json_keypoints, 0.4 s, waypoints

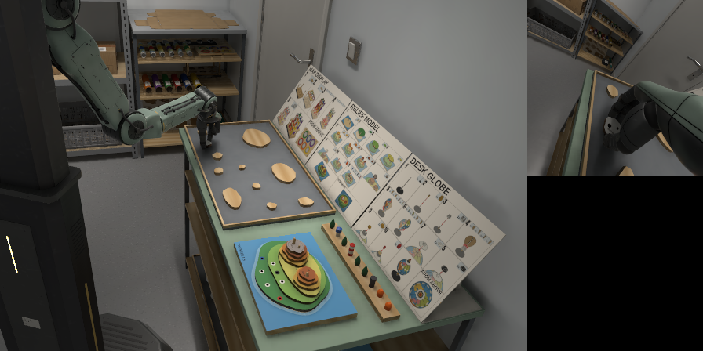R 681 -176 35, 0 0 -100, 100 9 0, 33, tips 20 28 149, 31 80 151, 9 80 150, -13 49 80. Base. Camera -837 -657 904, 83 13 -54, 21 -97 8
{"arm": {"points": [681.4, -176.2, 155.3, 654.5, -178.2, 35.4, 707.6, -173.3, 35.3], "thumb": [19.8, 27.8, 149.2], "index": [31.2, 80.3, 150.5], "middle": [8.6, 80.2, 150.1], "ring": [-13.3, 48.8, 79.7]}, "base": [0.0, 0.0, 0.000]}

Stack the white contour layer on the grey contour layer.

{"arm": {"points": [680.9, -176.4, 164.0, 662.7, -177.6, 44.0, 698.5, -174.3, 44.0], "thumb": [20.7, 47.0, 144.9], "index": [30.2, 72.8, 148.1], "middle": [7.6, 73.9, 147.6], "ring": [-13.3, 48.8, 74.9]}, "base": [0.0, 0.1, 0.000]}
